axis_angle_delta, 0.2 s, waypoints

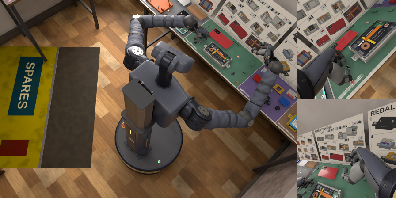R 669 -155 962, 4 83 -56, 100 -5 0, 10, tips 18 29 106, 18 65 108, 7 44 74, -10 40 66, -22 39 59. L 565 133 813, -5 -14 -99, -94 34 0, 14, tips 17 -27 106, 17 -68 108, 7 -43 74, -10 -40 66, -22 -39 59. Base. Camera -410 -322 2164, 30 27 -92, 72 -69 4

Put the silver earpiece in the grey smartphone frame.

right position: -0.1 0.1 -0.1; rotation: 0.03 0.10 -0.99 0.1; gripper: 1.0; thumb: 0.0 0.0 0.0; index: 0.0 0.0 0.0; middle: 0.0 0.0 -0.1; ring: 0.0 0.1 0.0; little: 0.0 0.0 0.0
left position: 0.1 0.1 0.4; rotation: 0.02 0.00 1.00 25.9; gripper: 1.4; thumb: 0.0 0.0 0.1; index: 0.0 0.0 0.0; middle: 0.0 0.0 0.0; ring: 0.0 0.0 0.0; little: 0.1 0.0 -0.1
base: 0.0 0.0 -0.1
